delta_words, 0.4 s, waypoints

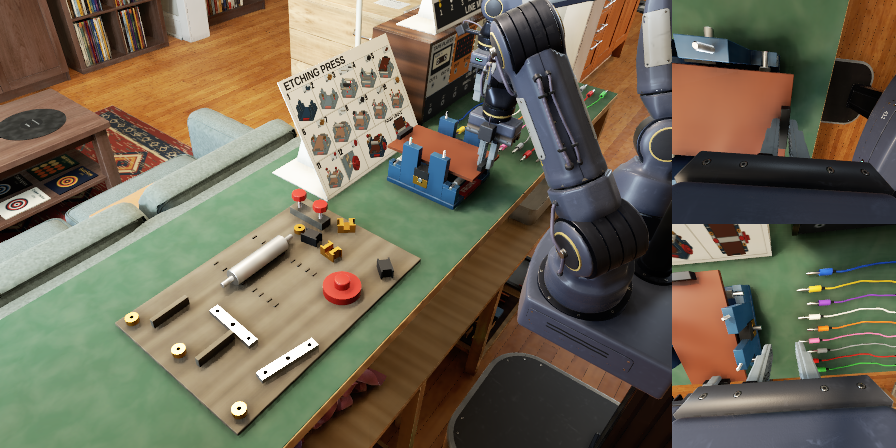R 382 596 1261, 0 100 0, 63 0 77, 32. L 363 674 1057, -1 100 1, 78 1 -63, 12. Base. Camera 773, 1 64 77, 100 -1 0

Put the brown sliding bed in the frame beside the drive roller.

R right 0 L down 5 tipleft 1 close 12 B500500500
